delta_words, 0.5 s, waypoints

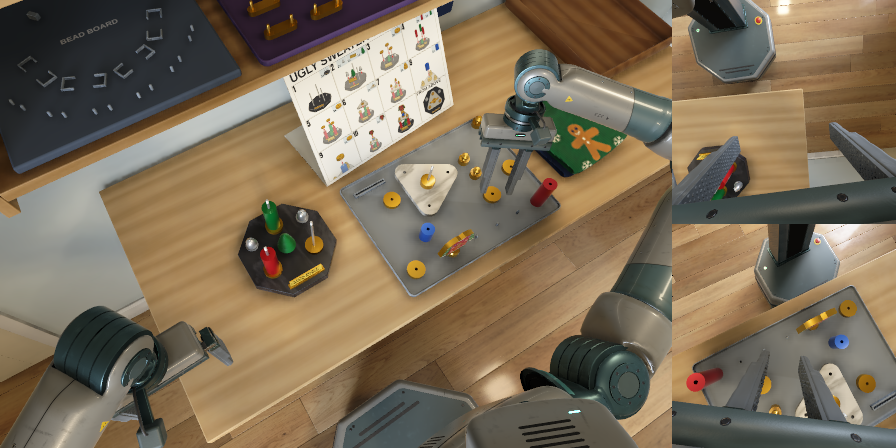R 332 896 504, -3 95 -31, -100 0 8, 42. L -231 742 88, 0 100 0, -84 0 -55, 128. Base. Camera 1054, -1 91 42, 100 1 0

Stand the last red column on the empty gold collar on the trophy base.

R right 150 down 47 away 41 tipnear 9 ccw 6 L right 1 B500500500
